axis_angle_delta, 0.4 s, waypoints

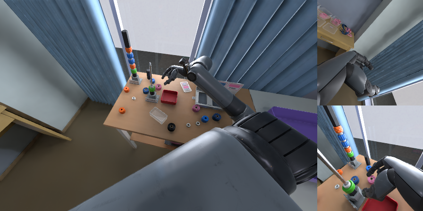R 517 -287 141, 14 67 -73, 93 -33 -13, 20, tips 17 21 124, 26 72 125, 6 44 74, -13 40 66. L 414 384 355, 68 -71 -20, -67 -71 21, 32, tips 17 -12 124, 26 -77 125, 6 -44 74, -13 -40 66. Base. Head -27 56. Camera 113 -33 579, 50 -26 -83, -46 -89 0

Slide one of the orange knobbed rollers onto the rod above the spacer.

right position: -1.1 -6.1 1.1; rotation: -0.35 0.87 0.33 0.1; gripper: 2.1; thumb: 0.0 0.0 0.0; index: 0.0 -0.1 0.0; middle: 0.0 0.0 0.0; ring: 0.0 0.0 0.0
left position: 4.0 -8.6 -7.8; rotation: 0.55 0.16 -0.82 14.3; gripper: 3.3; thumb: 0.0 0.0 0.0; index: 0.0 -0.3 0.0; middle: 0.0 0.0 0.1; ring: 0.0 0.0 0.1
base: 0.0 0.0 0.0
head: 0.2 0.0
